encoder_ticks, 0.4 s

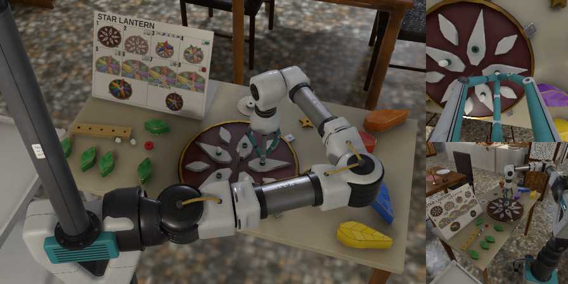R joints 108 88 -107 107 -91 86 -32, 420 -443 61, 0 0 -100, -63 -78 0, 0, tips 0 -5 200, 5 3 200, -5 3 200. Torso joints 293. Base. Camera -511 -263 1304, 63 -2 -78, -8 -100 -4
3275,3044,827,3261,1012,3023,1686,0,0,-5,200,5,3,200,-5,3,200,293,0,0,2048

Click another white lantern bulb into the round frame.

3252,3040,816,3254,1004,2990,1684,0,0,3,196,-5,-3,195,5,-3,196,293,0,0,2048
